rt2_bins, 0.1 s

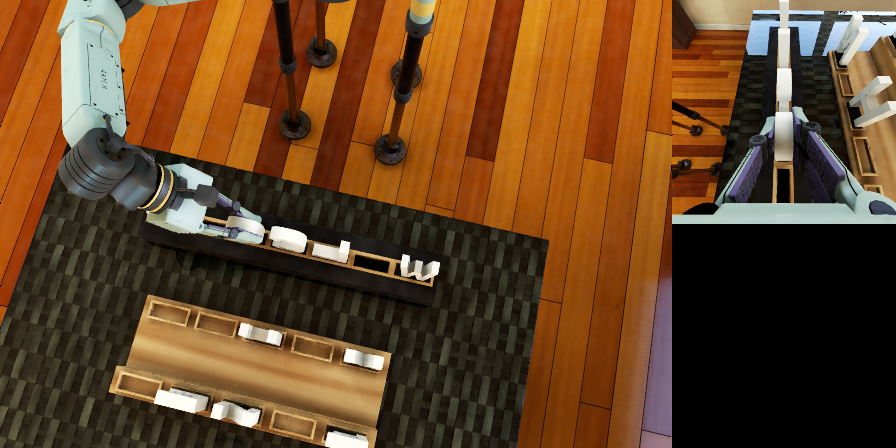R 613 -27 840, -3 68 -73, 100 4 0, 17. Base. Camera 784 156 1745, -23 -6 -97, -27 96 1

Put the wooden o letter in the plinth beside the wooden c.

0 128 128 128 128 128 128 197 128 128 128
